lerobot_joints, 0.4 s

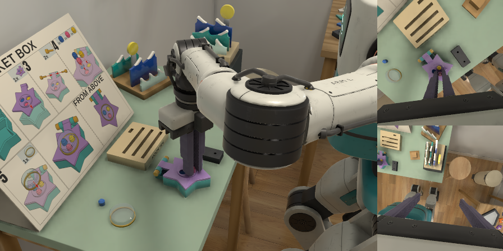R joints 140 51 -92 114 -44 108 -109, 292 -207 325, 0 0 -100, 0 -100 0, 128. L joints 109 56 -115 119 95 -77 27, 394 241 44, 0 0 -100, -55 -84 0, 13. Torso joints 289. Base. Camera 196 850 630, 26 -76 -60, -95 -32 -1
{"right_j1.pos": 140.2, "right_j2.pos": 50.5, "right_j3.pos": -92.5, "right_j4.pos": 114.4, "right_j5.pos": -44.4, "right_j6.pos": 108.1, "right_j7.pos": -109.0, "right_grip.pos": 100, "left_j1.pos": 109.0, "left_j2.pos": 55.7, "left_j3.pos": -114.7, "left_j4.pos": 118.9, "left_j5.pos": 95.2, "left_j6.pos": -77.1, "left_j7.pos": 27.3, "left_grip.pos": 10, "t1.pos": 289.2, "forward.pos": 0.0, "left.pos": 0.0, "turn_left.pos": 0.0}

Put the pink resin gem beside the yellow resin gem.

{"right_j1.pos": 140.2, "right_j2.pos": 50.5, "right_j3.pos": -92.5, "right_j4.pos": 114.4, "right_j5.pos": -44.4, "right_j6.pos": 108.1, "right_j7.pos": -109.0, "right_grip.pos": 100, "left_j1.pos": 108.9, "left_j2.pos": 55.7, "left_j3.pos": -114.7, "left_j4.pos": 119.0, "left_j5.pos": 95.2, "left_j6.pos": -77.1, "left_j7.pos": 27.3, "left_grip.pos": 22, "t1.pos": 289.2, "forward.pos": -0.2, "left.pos": 0.0, "turn_left.pos": 0.0}
